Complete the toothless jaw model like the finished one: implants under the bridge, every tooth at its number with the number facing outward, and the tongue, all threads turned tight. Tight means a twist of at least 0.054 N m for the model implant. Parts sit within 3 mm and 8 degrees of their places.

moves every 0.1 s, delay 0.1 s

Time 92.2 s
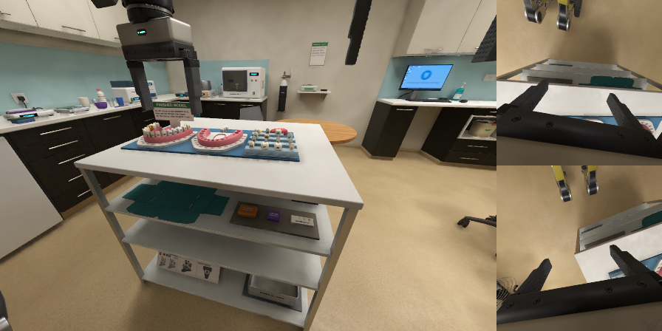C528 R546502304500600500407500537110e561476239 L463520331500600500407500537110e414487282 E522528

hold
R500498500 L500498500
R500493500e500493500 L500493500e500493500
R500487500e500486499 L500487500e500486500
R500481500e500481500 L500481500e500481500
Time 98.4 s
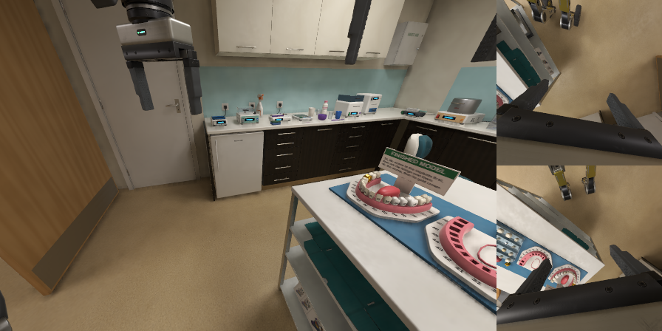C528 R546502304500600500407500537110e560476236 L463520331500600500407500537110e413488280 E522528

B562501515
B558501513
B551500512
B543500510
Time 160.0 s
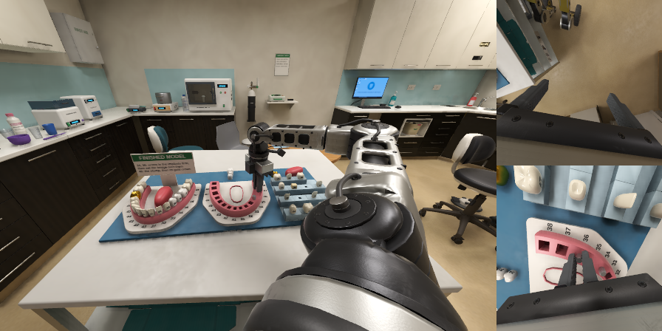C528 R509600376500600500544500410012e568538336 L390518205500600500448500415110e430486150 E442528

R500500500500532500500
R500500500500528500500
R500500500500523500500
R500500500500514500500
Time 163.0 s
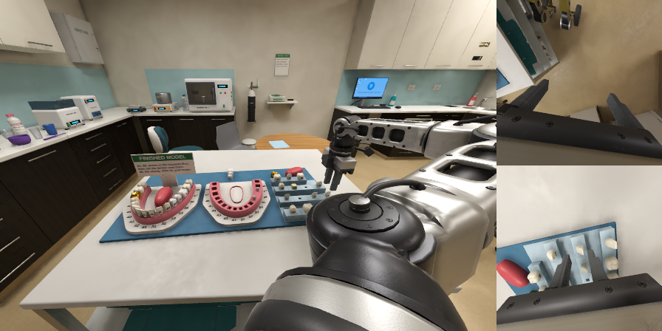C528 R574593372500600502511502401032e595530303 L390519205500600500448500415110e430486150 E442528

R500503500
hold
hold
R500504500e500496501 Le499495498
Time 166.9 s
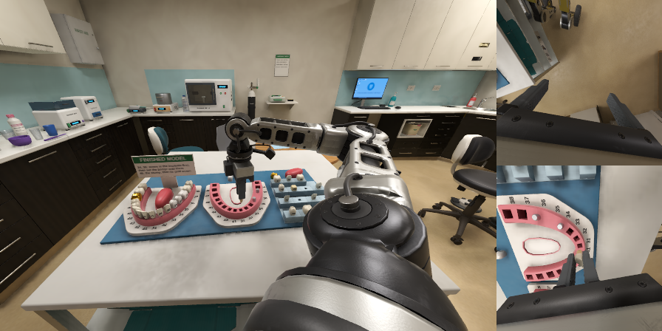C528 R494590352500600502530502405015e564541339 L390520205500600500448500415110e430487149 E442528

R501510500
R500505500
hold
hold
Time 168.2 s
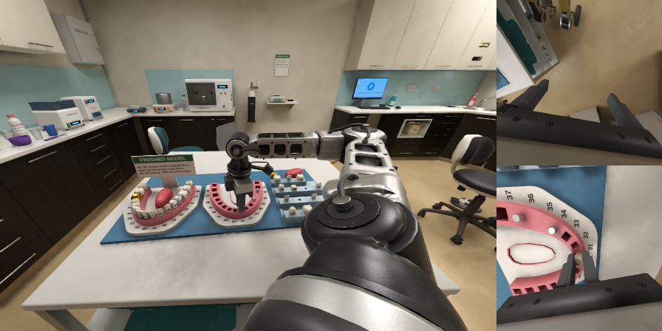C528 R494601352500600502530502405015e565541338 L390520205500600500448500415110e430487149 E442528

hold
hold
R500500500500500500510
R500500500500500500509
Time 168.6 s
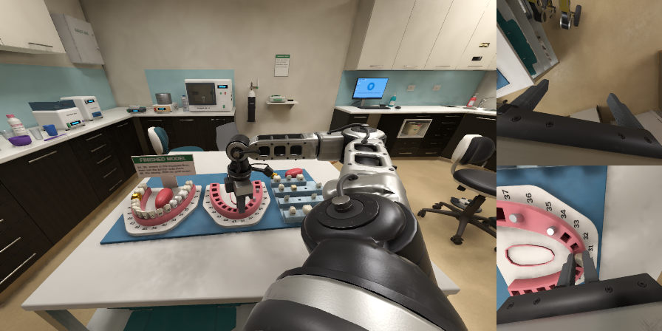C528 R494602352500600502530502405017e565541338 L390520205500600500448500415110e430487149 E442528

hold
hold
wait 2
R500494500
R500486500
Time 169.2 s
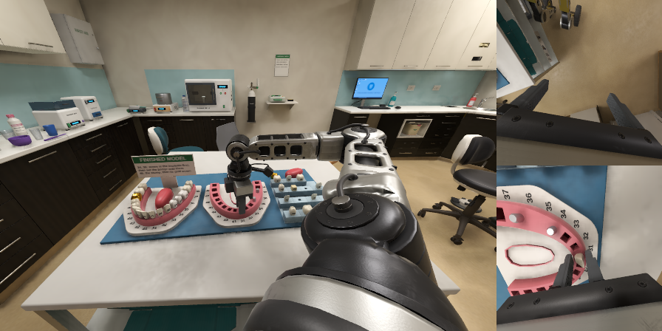C528 R494602352500600502530502405024e565541338 L390520205500600500448500415110e430487149 E442528

R501477500
R503474500500500501510
R512482501
R525493501500502501500
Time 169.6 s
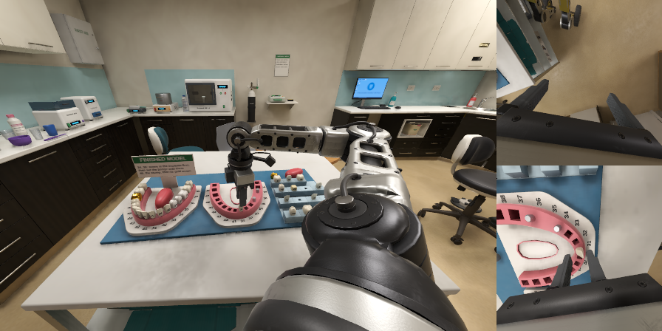C528 R496592352499600502530502405034e567539337 L390520205500600500448500415110e430487149 E442528

R542499502500503502500e537480470
R555500502499504503500e545477457
R561500502499504503500e543477450
R563500503499504503500e535481449
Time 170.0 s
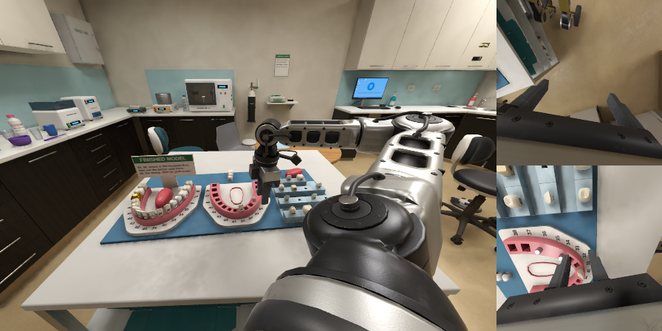C528 R514591353496600502525503403034e580532326 L390520205500600500448500415110e430487149 E442528

R563499503500504503500e530487448
R564499503500504503500e524491450
R564500503499504503500e518497456
R563500503499504502500e513501463
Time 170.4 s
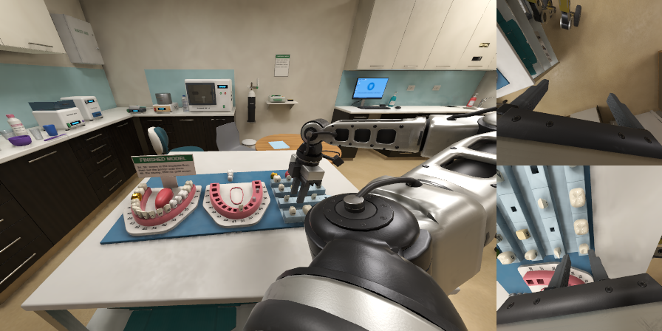C528 R542591354491600501519503402034e594526303 L390520205500600500448500415110e430487149 E442528

R562500503499504502500e510503468
R559500502499504502500e507504475
R547500501499503502500e504503484
R533501501500502501500e502504492
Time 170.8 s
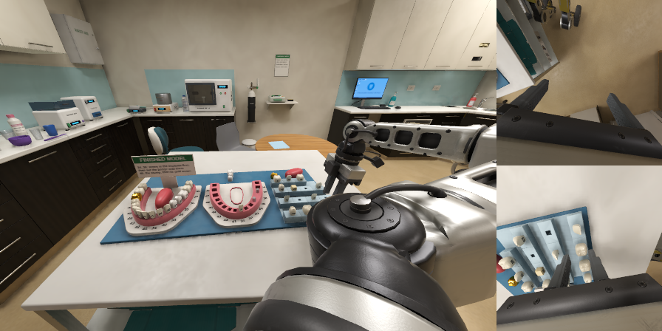C528 R568591355486599500513502401034e599527289 L390520205500600500448500415110e430487149 E442528

R517506501500501500500
R506510501
R501510501
R499508500
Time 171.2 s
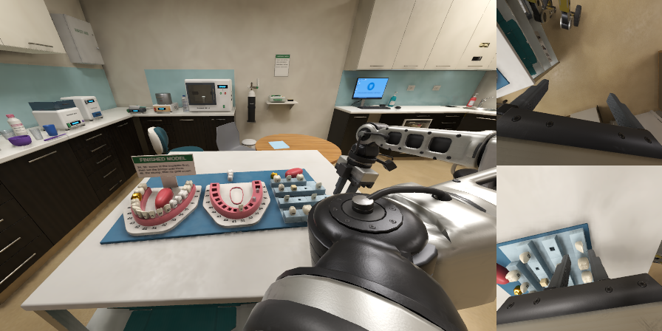C528 R575594356486599500512502401034e600529286 L390520205500600500448500415110e430487149 E442528

R499504500
hold
hold
R500504500
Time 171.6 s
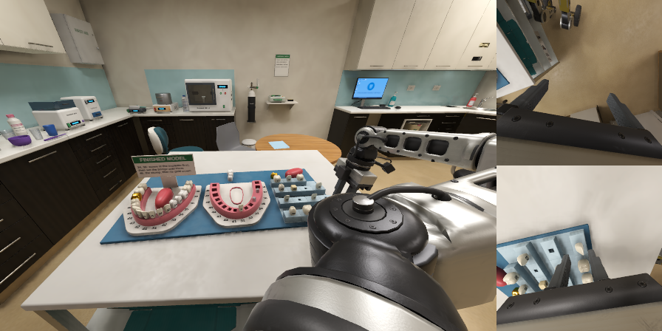C528 R575596356486599500512502401034e600529287 L390520205500600500448500415110e430487149 E442528

R500508500
R500516500
R500521500
R500517500
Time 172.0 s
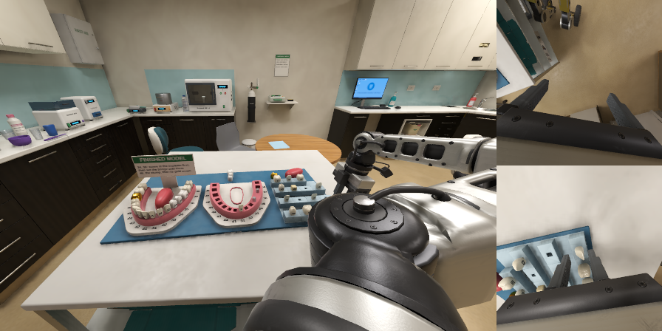C528 R575602356486599500512502401034e600531288 L390520205500600500448500415110e430487149 E442528

R500510500
R500505500e501506500
Re501505499
hold
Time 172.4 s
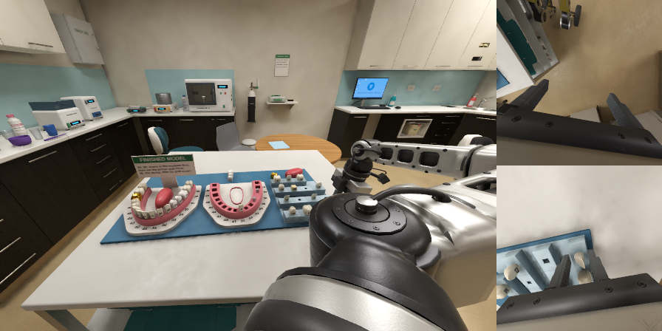C528 R575605356486599500512502401034e600533288 L390520205500600500448500415110e430487149 E442528

R500500500500500500467
hold
hold
hold
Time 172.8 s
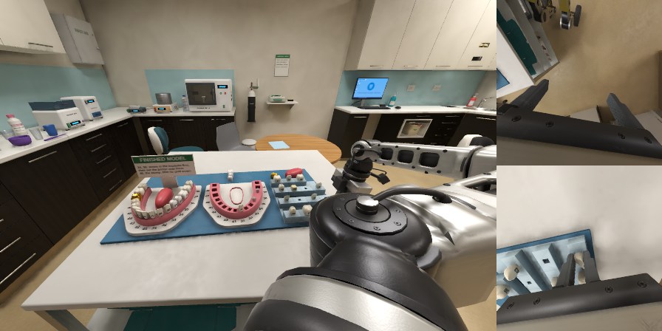C528 R575605356486599500512502401016e600533288 L390520205500600500448500415110e430487149 E442528

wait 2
R500494500
R500486500
R500474499
R498466500
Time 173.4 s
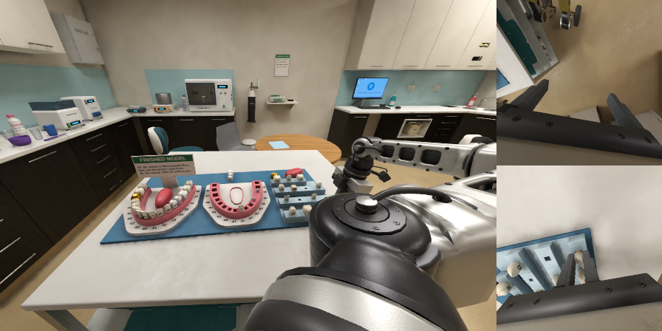C528 R575601356486599500512502401016e600530287 L390520205500600500448500415110e430487149 E442528

R490473500500498500500
R478485499500496500500e498496505
R461494499500493500500e497499513
R448498499500489500500e495500522
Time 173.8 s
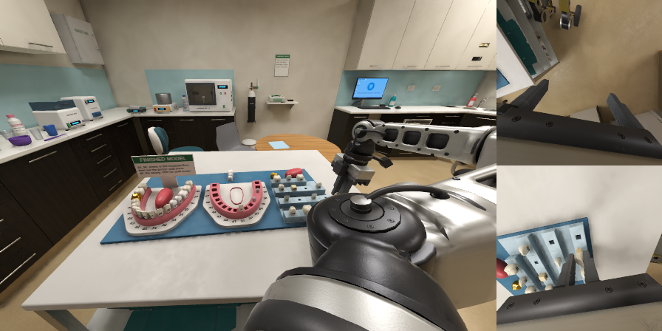C528 R570591356486599500515502401016e599527287 L390520205500600500448500415110e430487149 E442528

R441500499500488500500e492500530
R439501499500488500500e489502535
R438500499500487500500e486504539
R437500499500487500500e482506543
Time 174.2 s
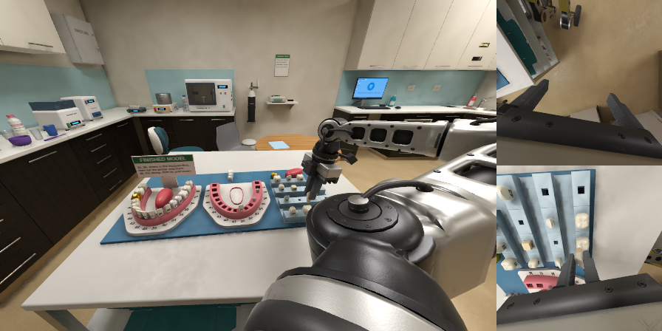C528 R546591355487599498531502405016e596527299 L390520205500600500448500415110e430487149 E442528

R438500499500488501500e477509545
R439500499500488501500e473512545
R440500499500488501500e467514545
R444500500500489501500e465516541
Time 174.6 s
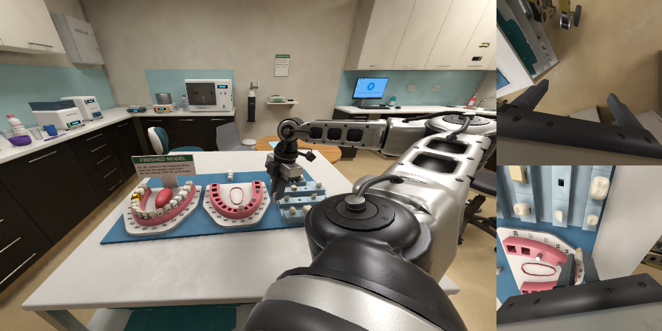C528 R518591354488599495549502413016e586531319 L390520205500600500448500415110e430487149 E442528

R456500500500491501500
R471500499500494500500
R486503499500497500500
R496505500
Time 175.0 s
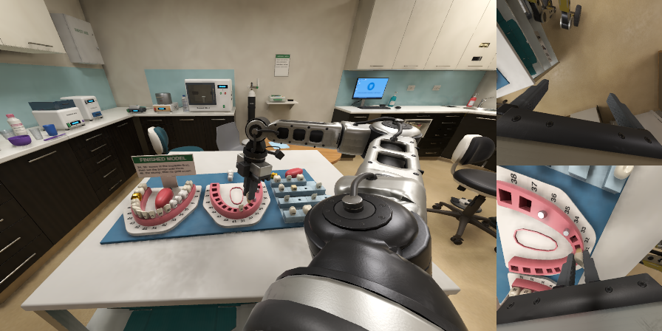C528 R499591354488599493560502420016e573537332 L390520205500600500448500415110e430487149 E442528

R500506501
R500505500
R500503500
hold
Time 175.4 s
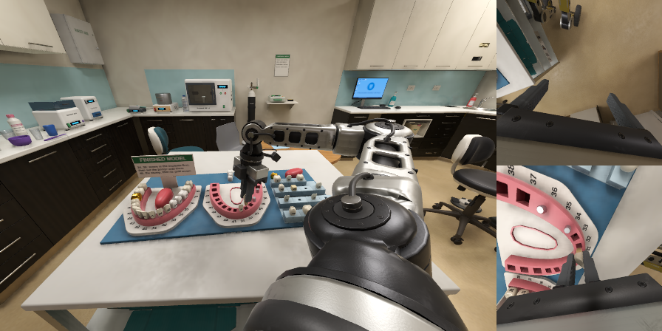C528 R498593354488599493561502421016e572538333 L390520205500600500448500415110e430487149 E442528

hold
R500501500
R500503500
R500509500
R500514500
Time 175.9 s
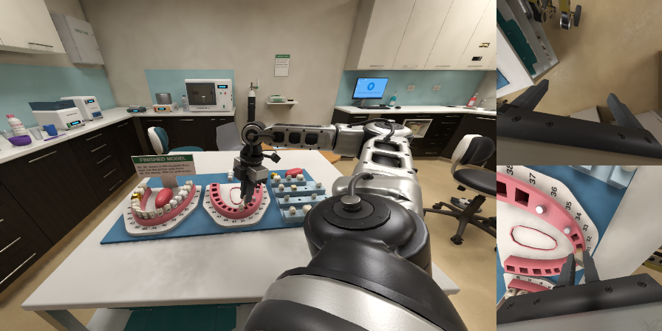C528 R498594354488599493561502421016e572538333 L390520205500600500448500415110e430487149 E442528

R500516500
R501515500
R500510500
R500505500
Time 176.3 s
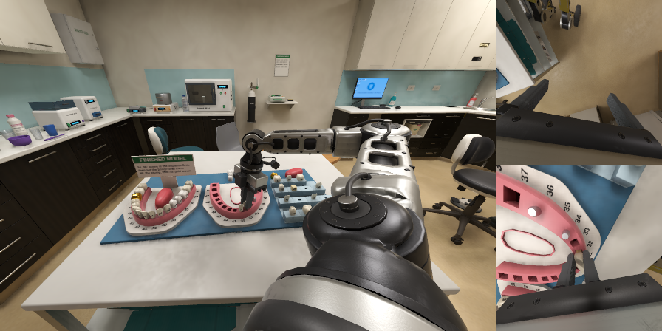C528 R498600354488599493561502421016e572538334 L390520205500600500448500415110e430487149 E442528

R500502500
hold
hold
R500500500500500500510
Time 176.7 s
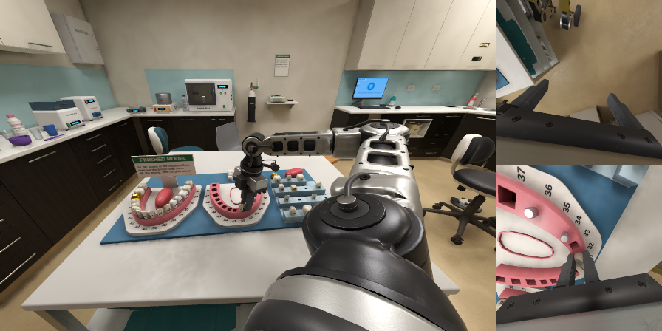C528 R498602354488599493561502421016e572538334 L390520205500600500448500415110e430487149 E442528

R500500500500500500509
hold
hold
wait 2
R500493500
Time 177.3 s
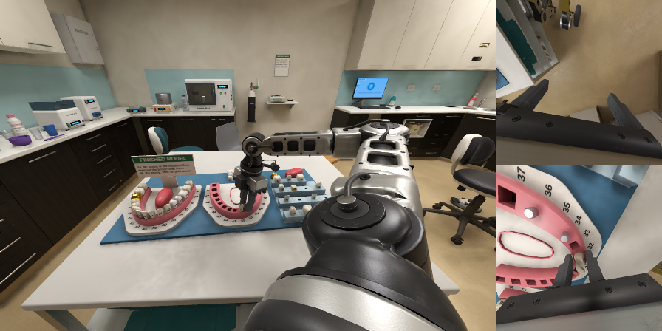C528 R498602354488599493561502421025e572538334 L390520205500600500448500415110e430487149 E442528

R500486500
R500477500
R502473502500501500512
R509481508500503499500
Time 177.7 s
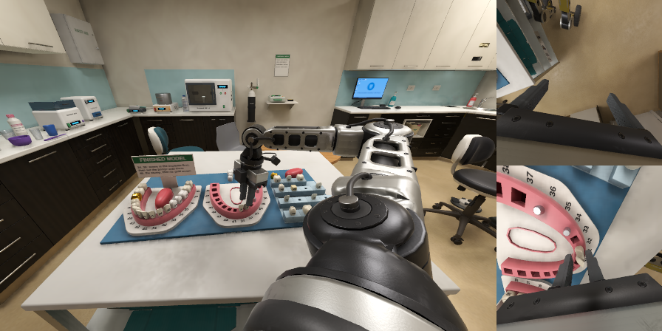C528 R498594354488599493561502421025e572537333 L390520205500600500448500415110e430487149 E442528

R517492517501505499500
R528498529501509498500
R538500539501513496500e508498493
R543500544502515496500
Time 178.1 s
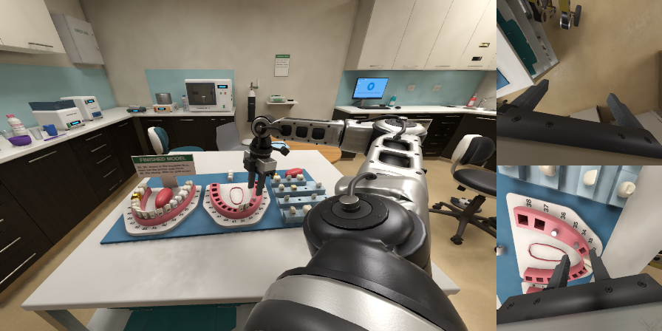C528 R507591364490599495552501415037e575536331 L390520205500600500448500415110e430487149 E442528

R544500546503515496500
R545500546503515496500
R544500546503515497500
R543500545503515497500
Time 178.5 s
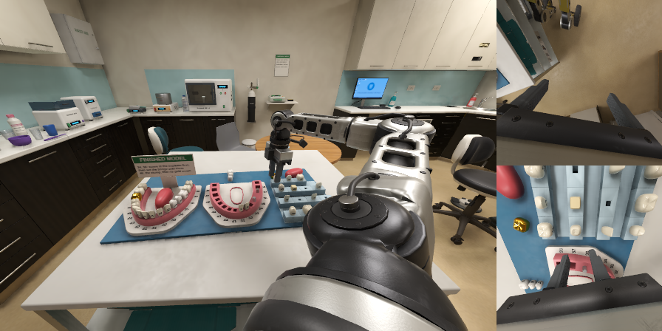C528 R529590386495600501528503404037e577534329 L390520205500600500448500415110e430487149 E442528

R541501543503514497500
R532501533502511497500
R522502523502507498500
R510508512502503499500
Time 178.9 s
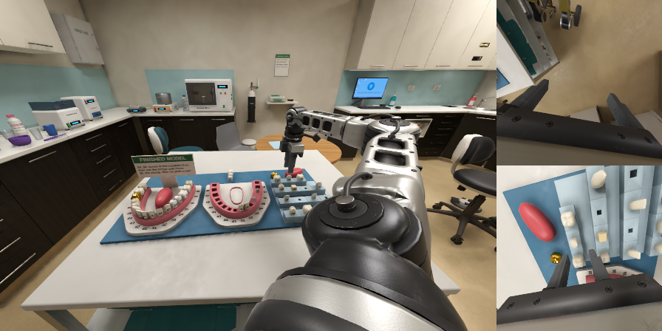C528 R543591401499600504512504401037e573536333 L390520205500600500448500415110e430487149 E442528

R503513505
R500512501
R499509500
hold
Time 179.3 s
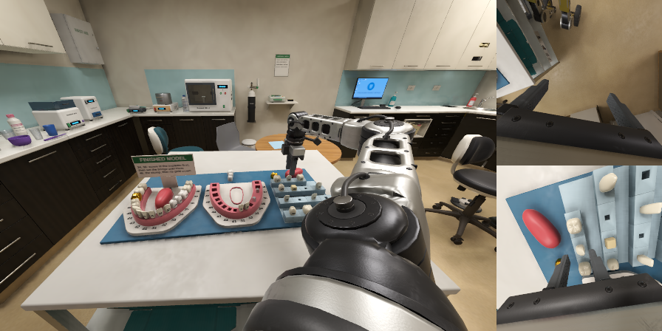C528 R544596402499600505512505401037e573536333 L390520205500600500448500415110e430487149 E442528

R500502500
R500500500
hold
hold
R500500500
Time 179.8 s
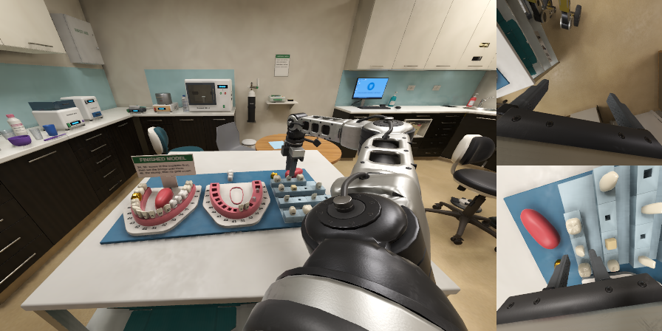C528 R544596402499600505512505401037e573536333 L390520205500600500448500415110e430487149 E442528

R500502500
R500505500
R500512500
R499519500
R499520500
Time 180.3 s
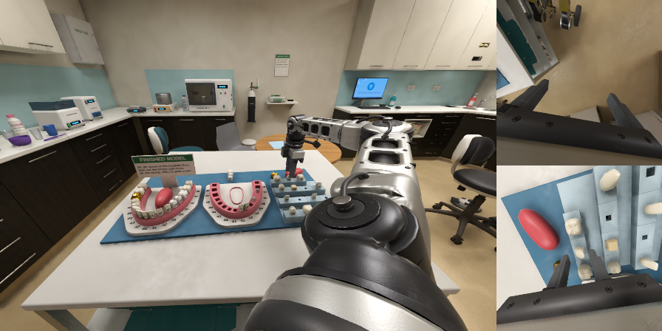C528 R544600402499600505512505401037e572537333 L390520205500600500448500415110e430487149 E442528

R500515500
R500507500
R500502500
hold
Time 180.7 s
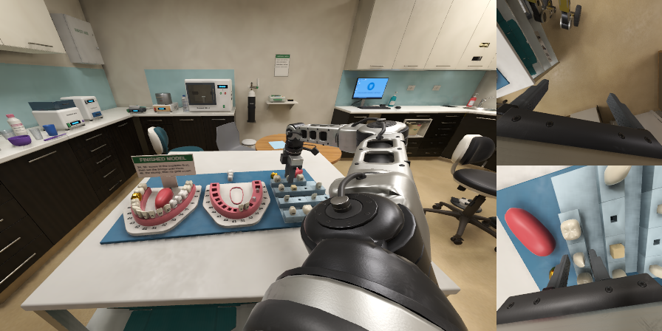C528 R544605402499600505512505401037e572537334 L390520205500600500448500415110e430487149 E442528

R500500500500500500464
hold
hold
hold
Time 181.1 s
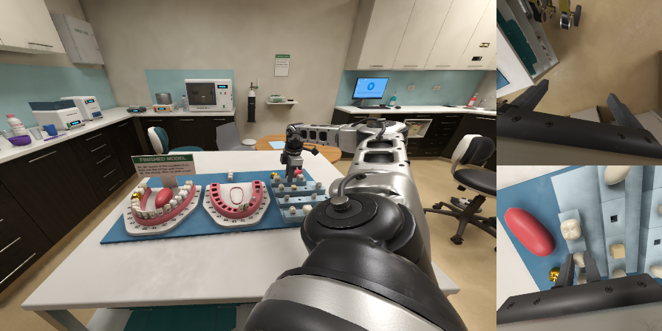C528 R544605402499600505512505401019e572537334 L390520205500600500448500415110e430487149 E442528

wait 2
R500492500
R500483500
R500471499e504502498
R497463497500499500500
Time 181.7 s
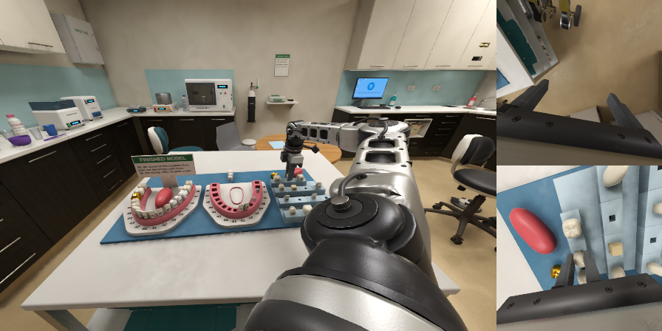C528 R544602402499600505512505401019e572537333 L390520205500600500448500415110e430487149 E442528

R488472488500494500500
R478486477499488499500
R467495466499481500500
R458499457499476500500
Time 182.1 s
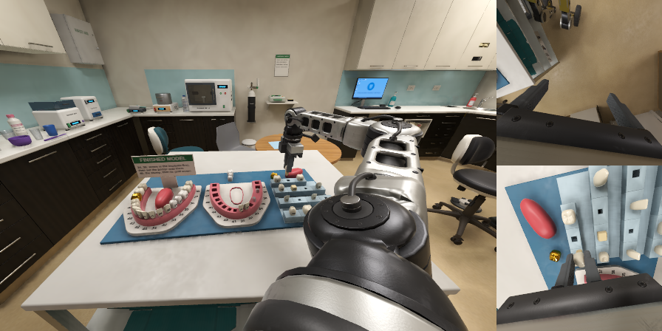C528 R539590397499600505521505402019e575536331 L390520205500600500448500415110e430487149 E442528

R454501452500474500500
R452501451500474501500
R453500451499474501500
R454500453499474500500
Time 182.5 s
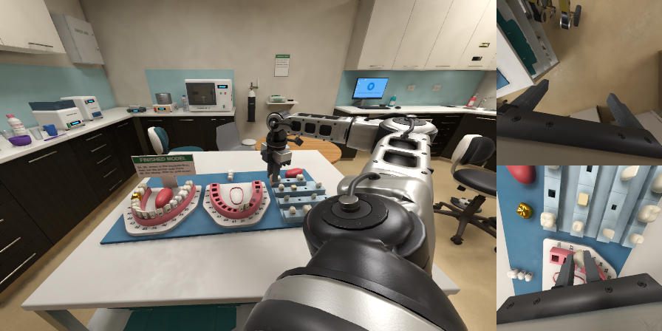C528 R520590377498600505555506417019e577534329 L390520205500600500448500415110e430487149 E442528

R462501461499479500500
R471501471499484501500
R484504484499491501500
R494507494500497500500
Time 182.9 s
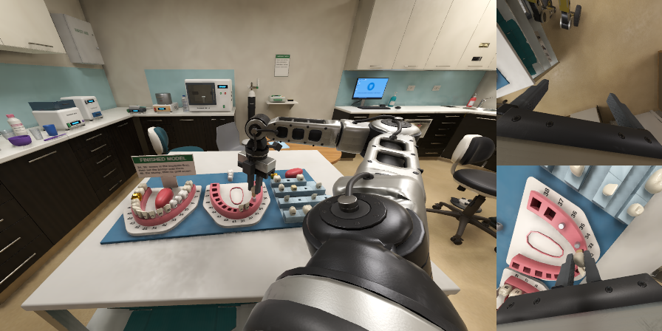C528 R503590360496600503579505439019e573536332 L390520205500600500448500415110e430487149 E442528

R499508499
R500507500
R500505500
hold
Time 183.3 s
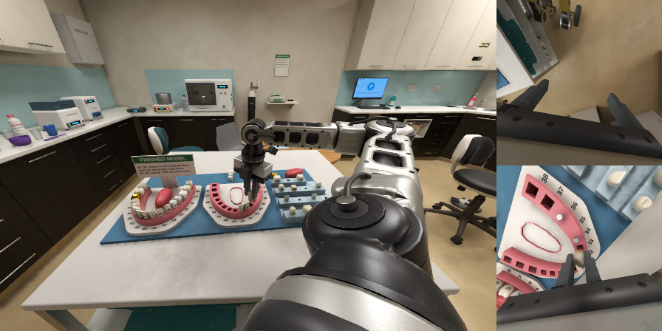C528 R502593358496600503580505441019e572536333 L390520205500600500448500415110e430487149 E442528

hold
hold
R500501501
R500503501
R500509500
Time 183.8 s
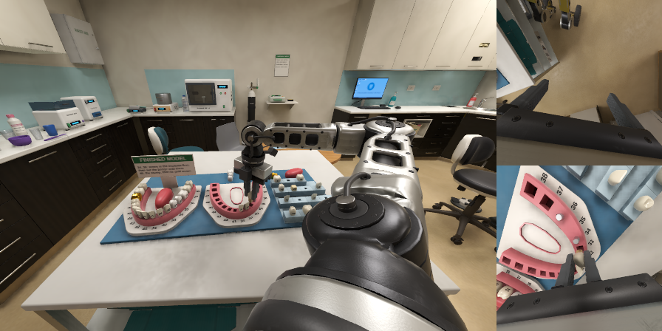C528 R502594358496600503580505441019e572537333 L390520205500600500448500415110e430487149 E442528

R500514500
R500515500
R500515500
R500511500
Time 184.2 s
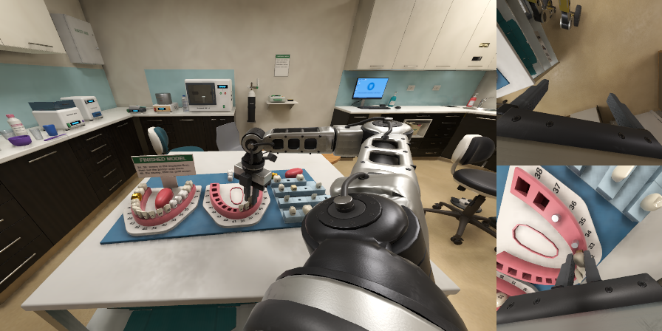C528 R502600358496600503580505441019e572537333 L390520205500600500448500415110e430487149 E442528

R500505500
R500501500
hold
hold
R500500500500500500510
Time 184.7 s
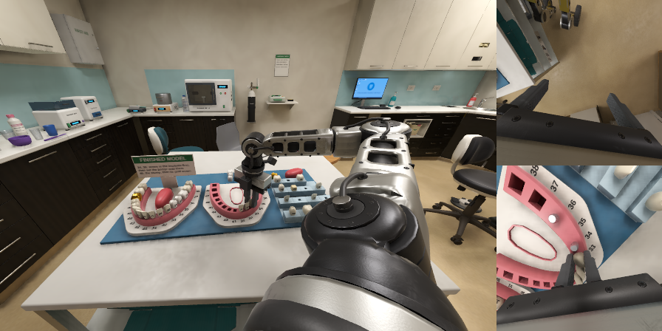C528 R502602358496600503580505441019e572537334 L390520205500600500448500415110e430487149 E442528

R500500500500500500509
hold
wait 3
R500494500e501504500
R500487500
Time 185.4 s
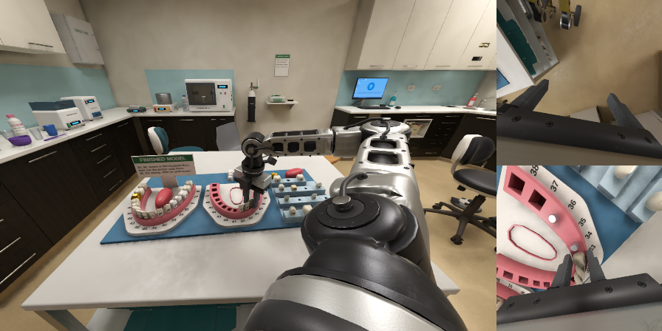C528 R502602358496600503580505441028e572537333 L390520205500600500448500415110e430487149 E442528

R500475500
R502468500500501500518
R510474499499505501500
R520485498499510502500
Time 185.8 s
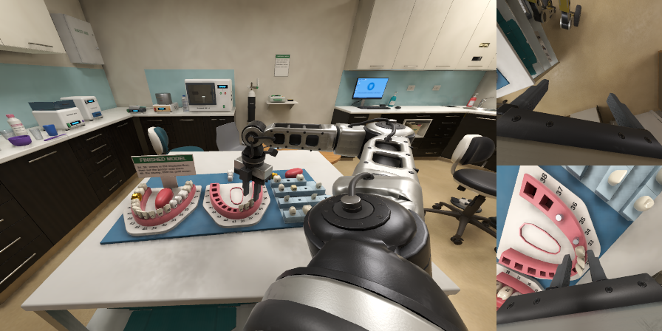C528 R503591358496600503579505440045e574537332 L390520205500600500448500415110e430487149 E442528

R536494496498517503500
R549499494497524503500
R557500493496528503500e535484452
R559500493495529504500e531488449
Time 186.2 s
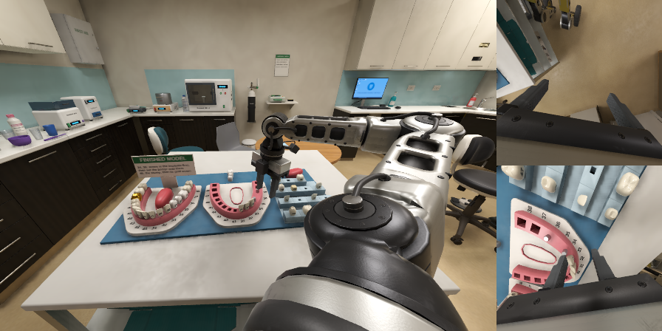C528 R517588357493600502563506422046e584531321 L390520205500600500448500415110e430487149 E442528

R558500493495529504500e525492451
R554500494495527503500e519494456
R540501495496520502500e511498470
R526504497497513501500
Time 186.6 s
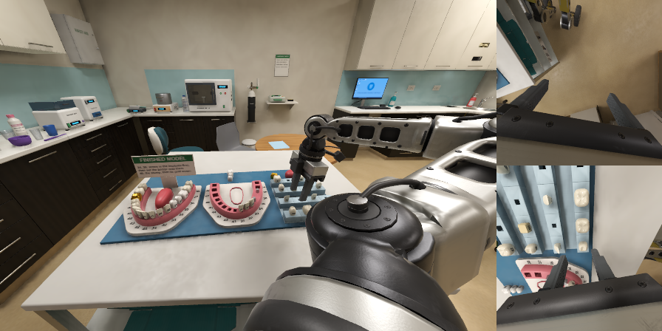C528 R542588354487599499524502403046e596527300 L390520205500600500448500415110e430487149 E442528

R513512499499507500500
R505518500
R501516500
R499510500
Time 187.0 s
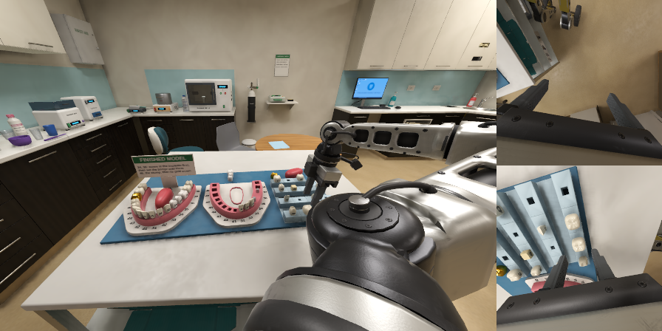C528 R549593353486599499511500401046e598527295 L390520205500600500448500415110e430487149 E442528

R499504500
R500501500
hold
hold
R500504500
